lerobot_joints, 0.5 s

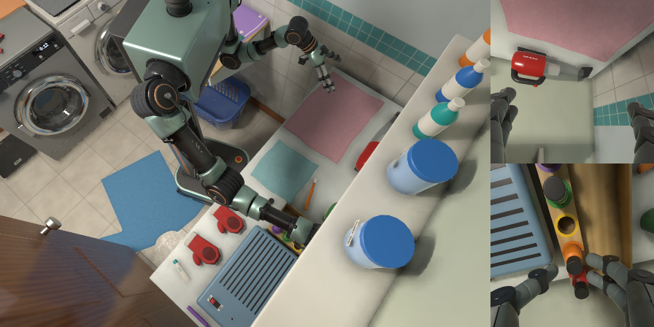R joints 39 19 57 14 -91 -70, 627 -408 980, 12 -2 -99, 50 87 4, 32, tips 0 -25 145, 12 24 147, -12 25 146. L joints -1 1 136 0 -85 -89, 520 240 1146, 76 0 -64, -1 100 0, 126, tips 0 75 145, 12 -74 147, -12 -74 147. Torso joints 867. Base. Camera 433 -559 2033, -12 35 -93, 94 33 0
{"right_j1.pos": 39.4, "right_j2.pos": 18.6, "right_j3.pos": 57.0, "right_j4.pos": 14.5, "right_j5.pos": -90.9, "right_j6.pos": -70.1, "right_grip.pos": 26, "right_thumb_x.pos": 0.0, "right_thumb_y.pos": -25.1, "right_thumb_z.pos": 145.4, "right_index_x.pos": 11.5, "right_index_y.pos": 24.2, "right_index_z.pos": 146.9, "right_middle_x.pos": -11.5, "right_middle_y.pos": 24.6, "right_middle_z.pos": 146.1, "left_j1.pos": -0.9, "left_j2.pos": 1.0, "left_j3.pos": 136.2, "left_j4.pos": 0.5, "left_j5.pos": -85.3, "left_j6.pos": -89.0, "left_grip.pos": 100, "left_thumb_x.pos": 0.0, "left_thumb_y.pos": 75.1, "left_thumb_z.pos": 145.5, "left_index_x.pos": 11.5, "left_index_y.pos": -74.1, "left_index_z.pos": 146.5, "left_middle_x.pos": -11.5, "left_middle_y.pos": -74.1, "left_middle_z.pos": 146.5, "t1.pos": 866.6, "forward.pos": 0.0, "left.pos": 0.0, "turn_left.pos": 0.0}

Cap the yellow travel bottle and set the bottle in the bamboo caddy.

{"right_j1.pos": 17.8, "right_j2.pos": 22.0, "right_j3.pos": 91.4, "right_j4.pos": 20.3, "right_j5.pos": -99.2, "right_j6.pos": -64.7, "right_grip.pos": 26, "right_thumb_x.pos": 0.0, "right_thumb_y.pos": -25.7, "right_thumb_z.pos": 145.3, "right_index_x.pos": 11.5, "right_index_y.pos": 24.1, "right_index_z.pos": 147.0, "right_middle_x.pos": -11.5, "right_middle_y.pos": 25.4, "right_middle_z.pos": 146.0, "left_j1.pos": -0.9, "left_j2.pos": 1.1, "left_j3.pos": 136.2, "left_j4.pos": 0.5, "left_j5.pos": -85.3, "left_j6.pos": -88.9, "left_grip.pos": 100, "left_thumb_x.pos": 0.0, "left_thumb_y.pos": 75.2, "left_thumb_z.pos": 145.4, "left_index_x.pos": 11.5, "left_index_y.pos": -74.1, "left_index_z.pos": 146.5, "left_middle_x.pos": -11.5, "left_middle_y.pos": -74.1, "left_middle_z.pos": 146.5, "t1.pos": 866.6, "forward.pos": 0.0, "left.pos": -0.1, "turn_left.pos": 0.0}
